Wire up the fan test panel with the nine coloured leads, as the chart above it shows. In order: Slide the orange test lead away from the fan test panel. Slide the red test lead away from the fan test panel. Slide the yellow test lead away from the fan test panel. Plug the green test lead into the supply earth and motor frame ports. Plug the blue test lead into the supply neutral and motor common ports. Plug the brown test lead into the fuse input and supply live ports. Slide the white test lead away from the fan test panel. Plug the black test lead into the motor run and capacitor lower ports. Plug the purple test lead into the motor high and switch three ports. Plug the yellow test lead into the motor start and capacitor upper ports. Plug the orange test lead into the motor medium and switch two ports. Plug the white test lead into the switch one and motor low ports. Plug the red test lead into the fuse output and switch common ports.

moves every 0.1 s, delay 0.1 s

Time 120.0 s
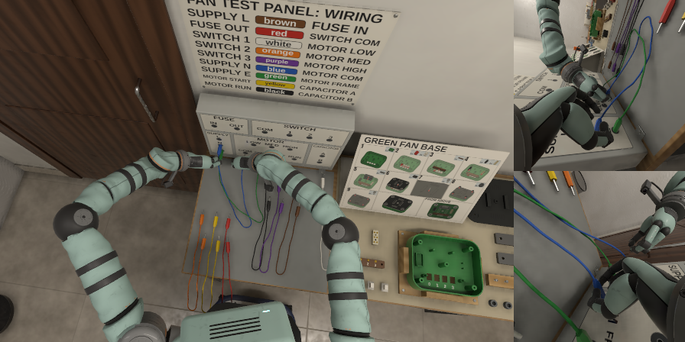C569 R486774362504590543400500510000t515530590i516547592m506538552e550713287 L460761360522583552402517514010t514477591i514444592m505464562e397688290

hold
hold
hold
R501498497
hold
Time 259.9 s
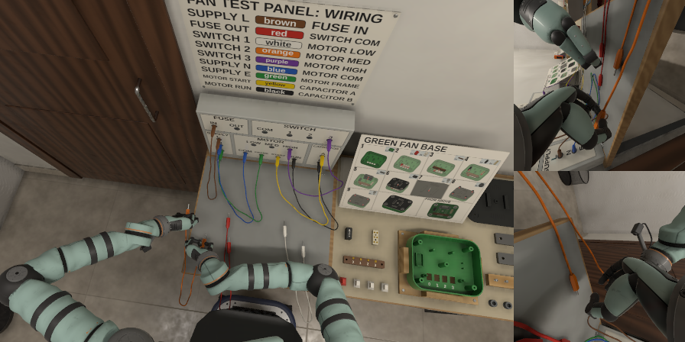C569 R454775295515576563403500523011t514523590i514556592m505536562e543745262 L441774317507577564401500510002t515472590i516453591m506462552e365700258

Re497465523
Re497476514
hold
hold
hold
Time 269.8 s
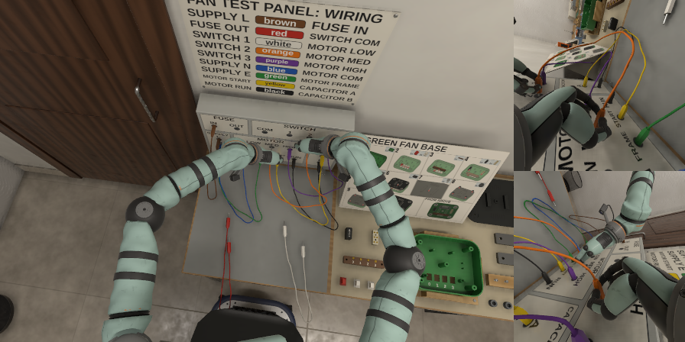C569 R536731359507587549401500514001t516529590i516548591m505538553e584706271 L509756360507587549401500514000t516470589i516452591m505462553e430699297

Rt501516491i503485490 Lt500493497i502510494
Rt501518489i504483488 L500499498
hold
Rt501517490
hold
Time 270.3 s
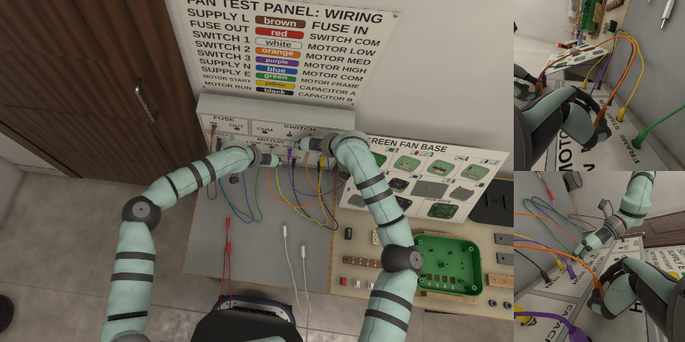C569 R536731360506587549401500514001t516530589i516548591m505538553e583706272 L509755359507587549401500514001t515470590i516452592m505462552e429698297

hold
hold
hold
hold
L500499501
L500500503
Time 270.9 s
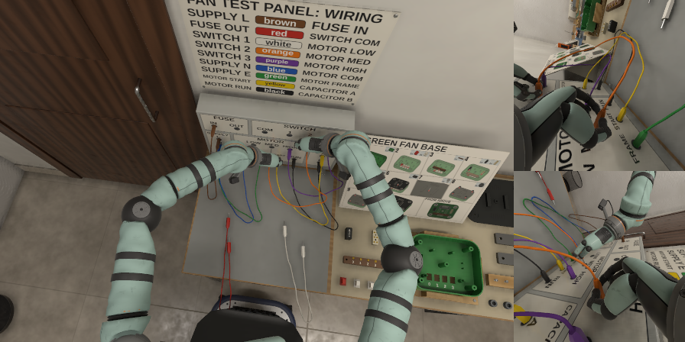C569 R536731360506587549401500514001t516530589i516548591m505538553e583706272 L509755359507587549401500514001t515470590i516452592m505462552e429698297

L500500504
L500499504
L501498504
L501498503
L500499502
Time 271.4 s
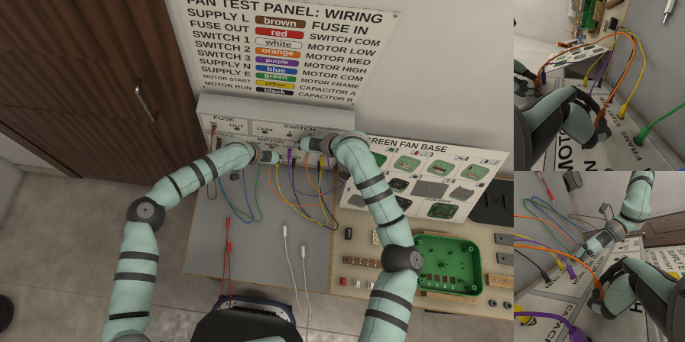C569 R536731360506587549401500514001t516530589i516548591m505538553e583706272 L509756361507587549401500514001t516471590i516452592m505462552e432700297

Lt500492496i501511493m500500501
Lt501489495i502512492
Lt500487494i501514491
Lt500489495i499512492
Lt501488495i502513492
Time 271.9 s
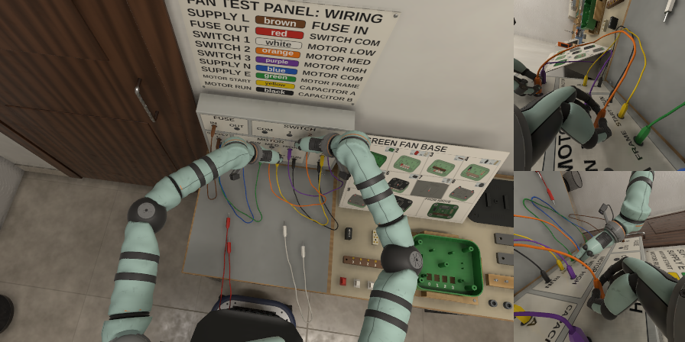C569 R536731360506587549401500514001t516530589i516548591m505538553e583706272 L509756362507587549401500514001t515471590i516452592m505462553e432700297

L500498502t501486493i502515490
L500497504t501484492i502516488
L500498506t502483490i504518486
L501499505t502482490
L500498503
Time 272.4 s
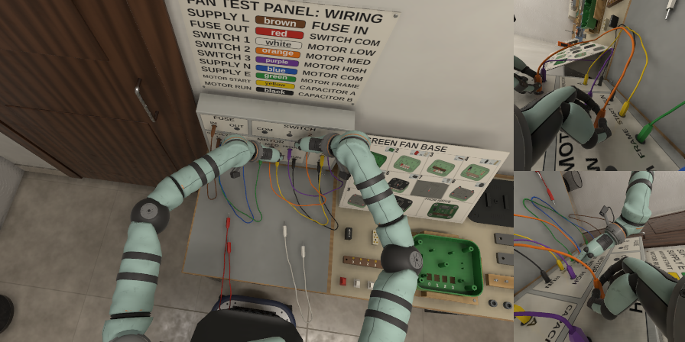C569 R536731360506587549401500514001t516530589i516548591m505538553e583706272 L510756363507587549401500514001t515470590i516452591m505462553e433701297

hold
hold
R500499500t501516491i504484489 L499499500t501484491i504517487
R499498498t500507497i501492496 L499499498t501492497i502508495
R499498497t500499500i501500500 Lt500501500i500500501
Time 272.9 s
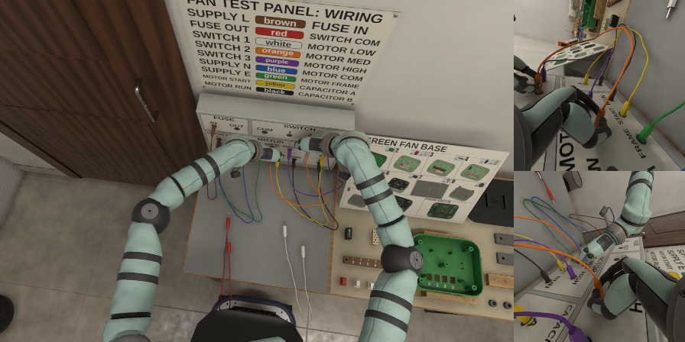C569 R536731360507587549401500514001t516529590i515548591m505538553e583706271 L510756363507587549401500514001t516470590i516452591m505462553e433701297

R499498496i500501500 L499498496i499499500
R499498490t500498500i500502500 L498498490t500502500i499498500
R499497484i500502499 L497498484i499498499
R499496482 L497497483t500501499i500499499
R499497484i499502500m500500501 L497497485t500501500i500498500m500500501
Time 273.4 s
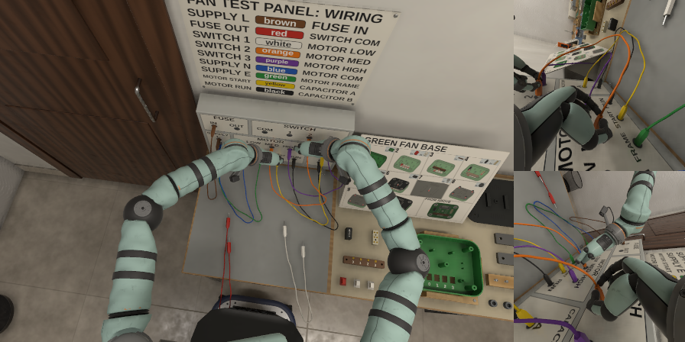C569 R536730355507587549401500514005t515527590i515550591m505538553e587706269 L509756359507587549401500514004t516473590i515450591m505462553e430698297

R499498491m500499504 L498498490t499500500i500498500m500501505
Rm500498506 Lt499500501m500502506
Rm500499506 Lm500501506
Rt499500500m500500505 Lm500500505
Rt499503500i500497500m500500504 Lt500497500i500502500
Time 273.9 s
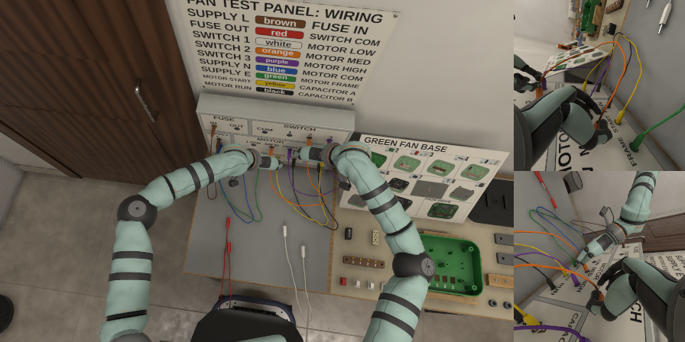C569 R536730353507587549401500514005t515527590i515552591m505536560e590707268 L508756357507587549401500514005t515473590i515448591m505464560e427696297

Rt499505500i500495500 L500497499t499495500i500505500
R500498499t500504501i501495500 Lt500496500m500500501
R500498500t500503501i500495500 Lt500497500i501505500
R500498501t500502500i500495500 L499499500t500498500i500505500
Rt500503500i501495500 Lt500498500i501505500
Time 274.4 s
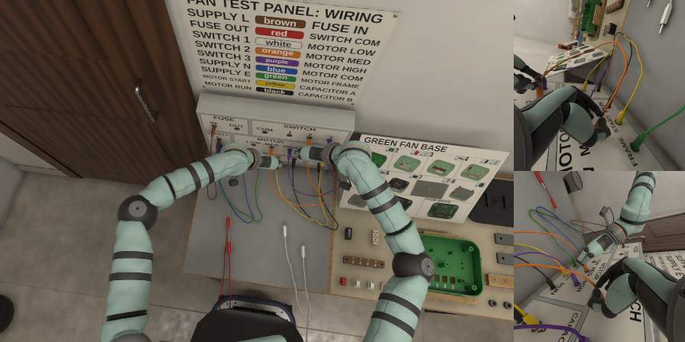C569 R536730353507587549401500514000t515531591i515547592m505536562e589707268 L509755357507587549401500514000t515469590i516453592m506464562e427696297

R499499500t500504500i501495499 L500498500t500497500i501505500
R500499500i501495499 L500498500t500496500i501505499
R500498500t500504500i501495498 Lt500495500i500503499
R500499501t500503498 L499499501t500492496i501508495m500500499
R500500502t501512492i502488491m500500498 L500499503t502485490i503515489m500500497
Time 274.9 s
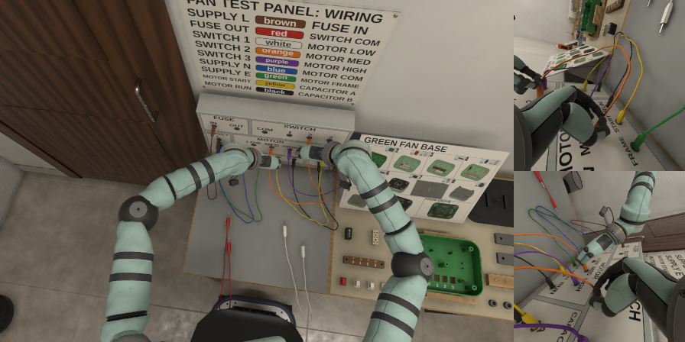C569 R536730353507587549401500514000t515533592i517544593m505536562e589707268 L509755357507587549401500514000t515467592i516456593m506464562e428697297

R500500504t503518487i504482485m500500497 L500499505t503479484i504520483
R501500506t503521485i504481483 L500500506t503480485m500500497
R501501508m500500497 L500501507i504517486m500500497
R501502510m500500497 L500502509t503482487
R502502511 L500502511m500500497
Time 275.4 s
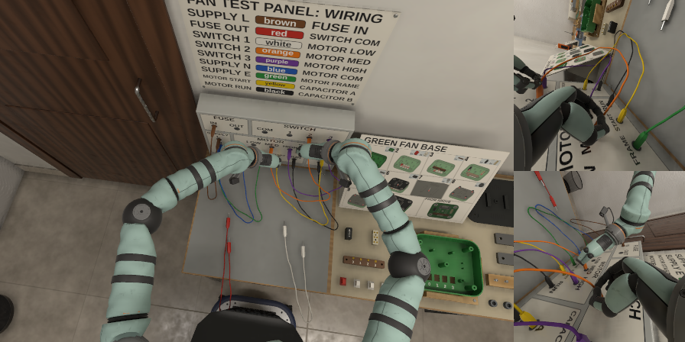C569 R536730355507587549401500514000t515533591i516543592m505536558e586707269 L509755359507587549401500514000t516465590i516459590m506463557e430700297

R501503511m500500497 L500502511
L500502509m500500497
Ri504481485m500500498
Rm500500498
Rm500501498 Lm500499499
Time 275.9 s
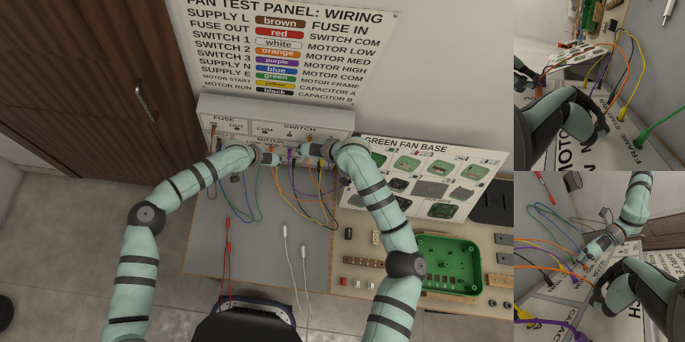C569 R536730356507587550401500514000t515533590i516543592m505536555e585707270 L509756360507587549401500514000t516465590i516459590m506463554e432701297

Rt503520486i504482485 L499501506
R501501503t502514491i503488490m500500501 L499500503t501488492i502510492m500500501e499494500
R500499498t500501497i500501497m500500505 L499499499t500500498i500497498m500502504
R499499497t500491501i499511500m500499508 L499499497t499510502i498487501m500501505
R499498497t500489501i499513500 L498498497t498512502i498486502m500500505
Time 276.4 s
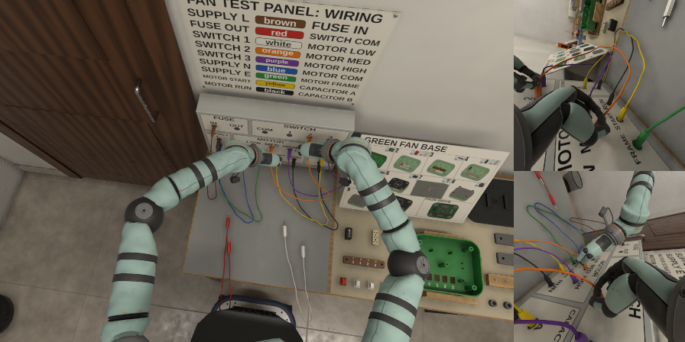C569 R536730355507587549401500514000t515532589i516546590m505537558e587706269 L510756359507587549401500514000t517467589i516454590m506464557e430698297

R499494495t499488502i498512502m500500504 L497494495t498513502i498487502m500500505
R499490490t500495500i499505500m500500502 L498490491t498507500i499495500m499499504
R498486483 L498486485t500501499
R498487476i500499500m500500501 L497485479i500502500
R497493466501500500500t500501500 L498488470m500500501
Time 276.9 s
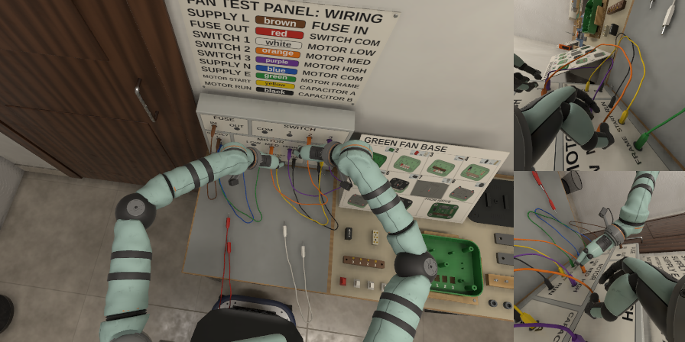C569 R535726349507587549401500514011t515523591i514556591m505536562e592705266 L508751354507587549401500514012t514478590i514443591m505463562e425691297

R496500456502500500500 L499494463t500499500e492473497
R497508451502500500500 L500500461e497471496
R498513450502501500500 L500504461500501500500
R497515450501501500500 L500506461
R497514450501500499500 L500507461499501500500
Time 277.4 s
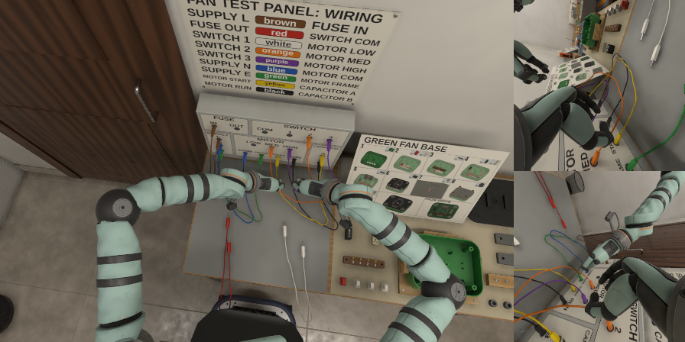C569 R534730323508584554401500516010t515523591i514556592m505536562e607707252 L508752334508586550401500515010t514477590i514444592m505464562e422678295

R496515450502500499500 L500507461
R496516451502501500500 L500506462499501500500
R497519453502501500500 L503508463
R499525457502500500500 L507510466500501500500
R501535468502500499500 L514512474
